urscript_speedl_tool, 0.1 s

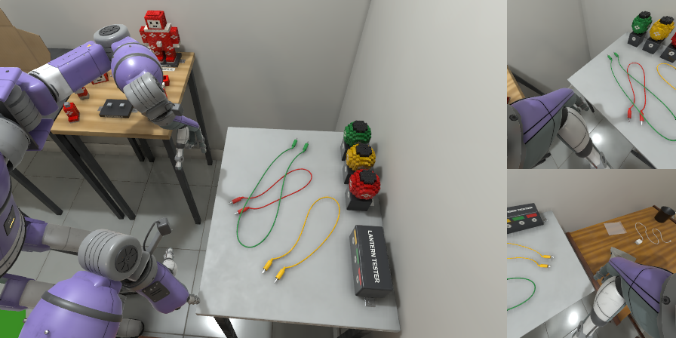R -166 674 200, 0 86 51, 50 44 -75, 72, tips 15 -12 123, 15 106 124, 6 44 75, -10 40 66. L -184 674 522, 6 86 -50, -41 -44 -80, 72, tips 15 12 123, 15 -105 124, 6 -44 74, -10 -40 66. Base. Camera 823, -2 81 58, 100 2 0

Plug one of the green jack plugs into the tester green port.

speedl(in_tool([0.002, -0.004, -0.008, 0.00, 0.00, 0.00]), a=5) # right
rq_move(80) # right
set_thumb([0.001, 0.039, 0.005]) # right
set_index([0.000, -0.041, 0.004]) # right
set_middle([0.000, 0.000, 0.000]) # right
set_ring([0.000, 0.000, 0.000]) # right
speedl(in_tool([0.003, 0.005, -0.009, 0.00, 0.00, 0.00]), a=5) # left
rq_move(86) # left
set_thumb([0.001, -0.038, 0.010]) # left
set_index([0.000, 0.071, 0.007]) # left
set_middle([0.000, 0.000, 0.000]) # left
set_ring([0.000, 0.000, 0.000]) # left
set_base([0.000, 0.000, 0.00])
